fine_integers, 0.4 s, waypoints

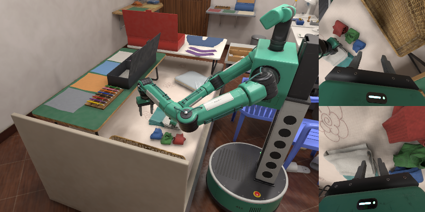R 588 73 52, 22 -26 -94, 2 96 -27, 36. L 694 303 293, 1 0 -100, 74 68 0, 60. Base. Camera 149 1324 1150, 33 -75 -57, -91 -41 0
58796,7335,5201,-208,28918,-3976,3577,69381,30273,29294,12575,28679,-8,5957,0,0,0

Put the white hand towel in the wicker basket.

58775,8542,9841,-522,29189,-2177,3577,69381,30284,29295,12577,28683,10,5957,2,-2,0
